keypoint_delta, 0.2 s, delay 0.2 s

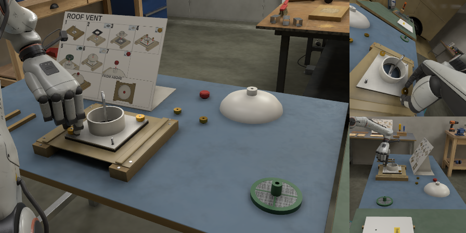R -294 458 825, 0 100 0, 72 0 -69, 13, tips 22 42 176, 22 90 178, 9 63 99, -14 59 88, -31 58 79. Base. Camera 526, -2 47 88, 100 4 0

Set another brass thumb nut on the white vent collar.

R500498500497500504503500497t499497501i499504500m500498506r500497506l500500502 B500500500
